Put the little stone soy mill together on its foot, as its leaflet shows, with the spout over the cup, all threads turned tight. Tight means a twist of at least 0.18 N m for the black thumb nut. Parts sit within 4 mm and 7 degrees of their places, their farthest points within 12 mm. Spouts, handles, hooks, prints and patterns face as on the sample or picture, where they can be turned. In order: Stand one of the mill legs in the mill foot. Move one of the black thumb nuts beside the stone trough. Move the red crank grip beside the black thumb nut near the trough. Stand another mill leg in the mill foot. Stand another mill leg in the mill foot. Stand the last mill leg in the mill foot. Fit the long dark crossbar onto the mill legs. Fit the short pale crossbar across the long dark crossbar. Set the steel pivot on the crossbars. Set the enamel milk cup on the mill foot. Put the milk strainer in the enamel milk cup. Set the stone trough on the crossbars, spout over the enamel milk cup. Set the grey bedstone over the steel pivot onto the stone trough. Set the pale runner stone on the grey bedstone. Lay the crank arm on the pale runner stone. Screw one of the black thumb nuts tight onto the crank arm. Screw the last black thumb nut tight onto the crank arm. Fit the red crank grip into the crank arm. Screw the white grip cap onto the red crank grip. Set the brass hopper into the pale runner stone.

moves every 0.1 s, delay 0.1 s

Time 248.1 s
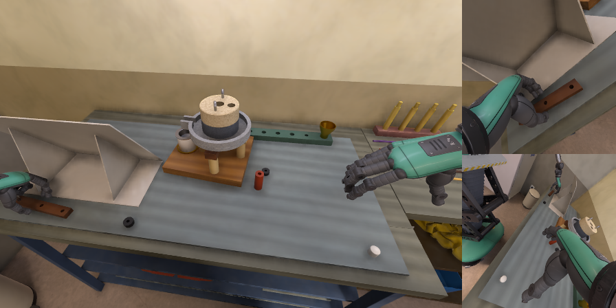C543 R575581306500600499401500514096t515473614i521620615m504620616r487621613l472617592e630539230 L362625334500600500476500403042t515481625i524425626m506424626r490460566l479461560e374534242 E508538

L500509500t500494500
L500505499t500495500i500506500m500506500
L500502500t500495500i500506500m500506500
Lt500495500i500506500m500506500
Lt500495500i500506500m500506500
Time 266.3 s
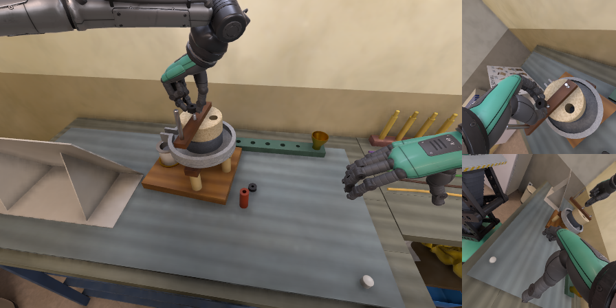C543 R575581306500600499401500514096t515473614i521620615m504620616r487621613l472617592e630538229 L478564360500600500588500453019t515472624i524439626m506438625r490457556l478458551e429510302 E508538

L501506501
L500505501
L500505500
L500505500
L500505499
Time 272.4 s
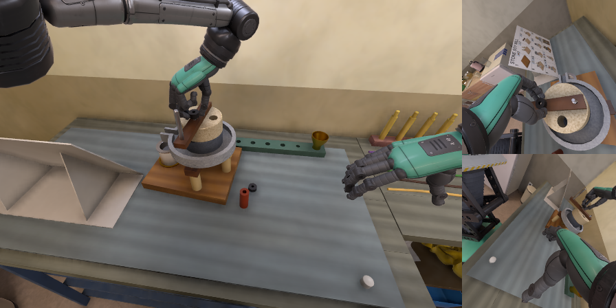C543 R575581306500600499401500514096t515473614i521620615m504620616r487621613l472617592e630538229 L478568360499600499599501515020t515472624i524438626m506437625r491460561l480461555e446508303 E508538

L500499499500516500500l500500498
L499499499500530500500t500491498m500504499r500499497
L499499499500543500500t499492498i499507498m500503499r500499498l500499498e469483489
L499499500500551500500t498493498i499506498m500502499
L500499499499554500500t498491498r499499499
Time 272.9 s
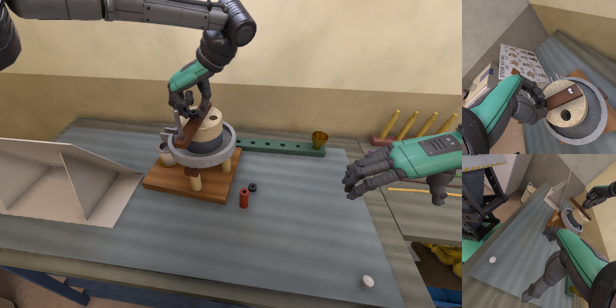C543 R575581306500600499401500514096t515473614i521620615m504620616r487621613l472617592e629538229 L478568360499600500597501476020t516472624i524438626m506438625r490459557l479461552e438504301 E508538

L500498499499555500500t499490498i499507498m500503499l500499499e453494483
L500498499500556499500t499489498r500498499
L499498499500556499500e450507480
L499499499500555499500l500499500
L499499500500554500500t498490497
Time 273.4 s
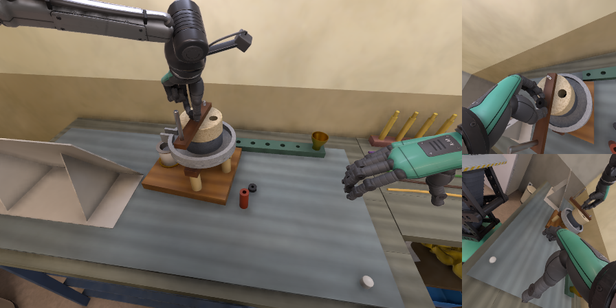C543 R575581306500600499401500514096t515473614i521620615m504620616r487621613l472617592e630538229 L478569360499600499542499409019t516471624i524437626m506437625r490458556l478459551e415503292 E508538

L499499500500552499500e467520485
L498499500500550499500
L498499500501548499500
L498499501500546499500
L498499501500547499500e498530509
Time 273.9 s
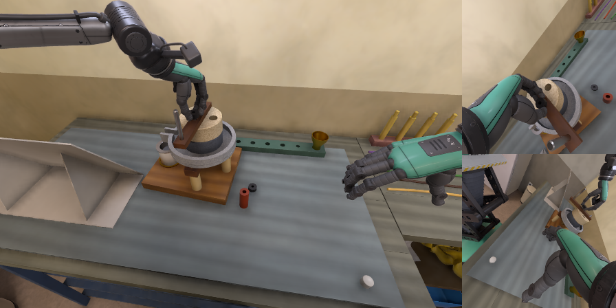C543 R575581306500600499401500514096t515473614i521620615m504620616r487621613l472617592e630538229 L478568359498600499444498417019t515471624i524437626m506437625r490457556l478458551e399513286 E508538

L498499501500550499500
L498499501499552499500
L499499501499554500500
L500499501499551499500t499495499i499504499m500502499
L501499501499543499500t500499500i500501500m500501500
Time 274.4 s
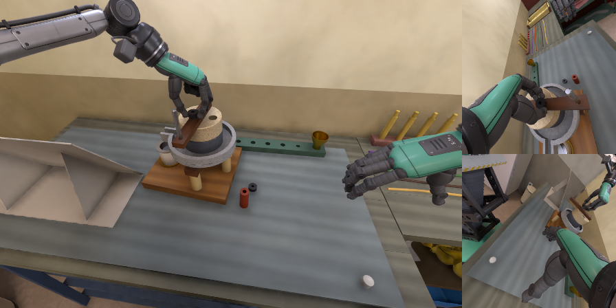C543 R575580306500600499401500514096t515473614i521620615m504620616r487621613l472617592e630538229 L478568359498600500400498494019t515471624i524437626m506437625r490457556l478458551e405525294 E508538

L501499501499530499500t500501500i500499500m500499500
L500499500499515500500t500501500i500498500m500498500
L500500500499498500500t499502500i500498500m500497500
L500500500500482500500t499502500i500497500m500496500e484497492
L499500500500468500500t499504500i500496500m500496500
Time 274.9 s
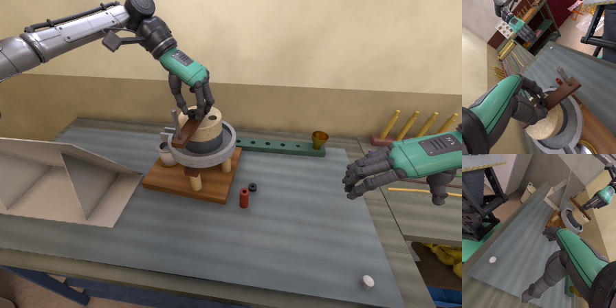C543 R575581306500600499401500514096t515473614i521620615m504620616r487621613l472617592e629538229 L478568360500600500406500535024t516474625i524435626m506435625r490457556l478458551e415527301 E508538

L499499499500455500500
L499499499500449500500t500501499i500496499r500502502l500501501e465488474
L500499499501448500500t500499500i500498499m500499500r500503504l500501503
L501499499501450500500r500502506l500501503
L501499499501451499500r500501504l501502506
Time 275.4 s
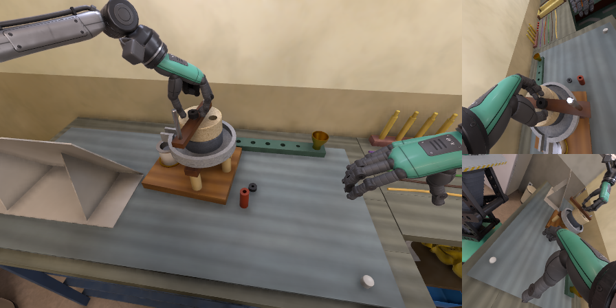C543 R575581306500600499401500514096t515473614i521620615m504620616r487621613l472617592e630538229 L478568360498600499408498460031t515477624i524430625m506431625r490459558l478459552e400522290 E508538

L501499500500452499500i499501500l501500503e500481494
L501500500500451499500r500500502l500500503
L500500500500450500500r500500502l500500502
L500499500500448500500r500500502l500501503
L501499501500446501500r500500502l501501502e535479518
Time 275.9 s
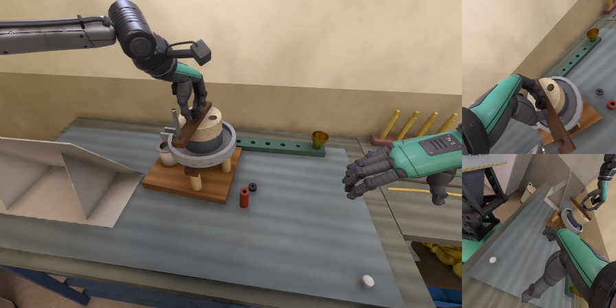C543 R575580306500600499401500514096t515473614i521620615m504620616r487621613l472617592e630538229 L478568360500600499473499404030t515476625i523431625m506431625r490460563l478460558e401514288 E508538

L501500501500444501500r500500502
L500500501500444501500
L500501500499444501500e550494521
L500500499499444501500t500498500m500501500
L500500499499444501500t500494500i500504500m500505500
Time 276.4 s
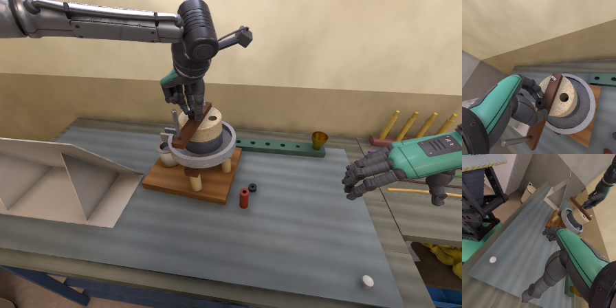C543 R575581306500600499401500514096t515473614i521620615m504620616r487621613l472617592e630538229 L478568360500600500565500424030t515476625i523431625m506431625r490460565l479461560e421507298 E508538

L500501499499444500500e548503512
L501501499499451500500t500495500i500504500m500505500
L501499499500460501500t500500499i500504500m500505500e537500504
L500500499500475501500t501500500i500505500m501500500
L500499499500490500500t501495499i500501500m500501499
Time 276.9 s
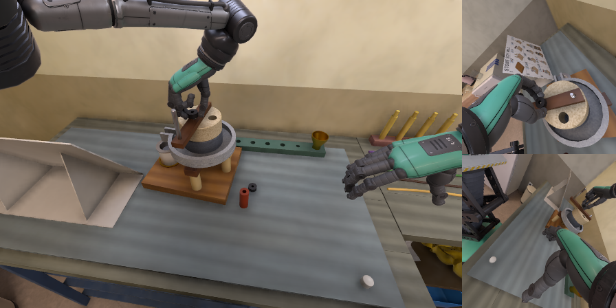C543 R575581306500600499401500514096t515473614i521620615m504620616r487621613l472617592e629538229 L478568360500600499600501505022t514472625i523435625m506435626r490460566l479461560e443509303 E508538

Lt501490498i500502499m500504498r500499498l500500498
Lt501489498r500500497
L500499499500500500500i499503499l501500497
Lt501491498m500505498r500500497
Li499504499r500500497l501499497
